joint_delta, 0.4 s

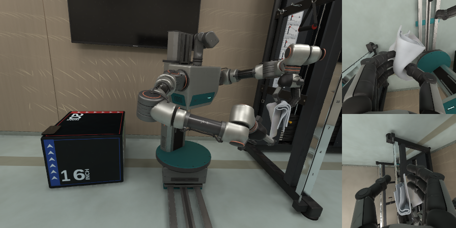R joints 73 61 -84 92 -47 51 20, 585 -202 632, 15 80 -57, -98 19 0, 36, tips 0 -28 145, 23 26 146, 0 26 146, -23 26 146. L joints 103 5 -83 58 -83 104 -92, 593 -14 769, 0 0 -100, -83 -56 0, 16, tips 0 16 145, 23 -15 147, 0 -17 147, -23 -15 147. Torso joints 308. Base. Camera 781 -992 944, -66 69 -29, 71 70 6

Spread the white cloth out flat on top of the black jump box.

R500500500500500500500501t500500500i500500500m500500500r500500500 L500500500500500500500496t500498500i500501499m500502499r500500500 B500499533
